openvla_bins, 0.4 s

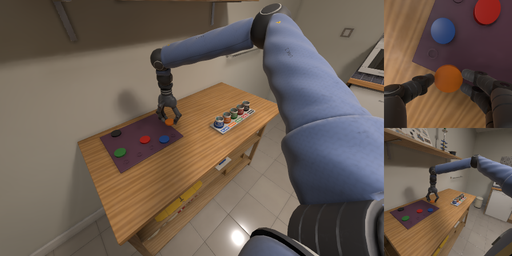R -136 -49 900, 0 76 65, -90 -29 33, 52, tips 0 -38 176, 15 36 178, -15 36 178. Base. Head -24 40. Camera 626, 0 -76 -64

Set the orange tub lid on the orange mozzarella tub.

186 112 129 127 39 53 62 128 128 128 128 128 128 128 128 128 128 128 128 128 128
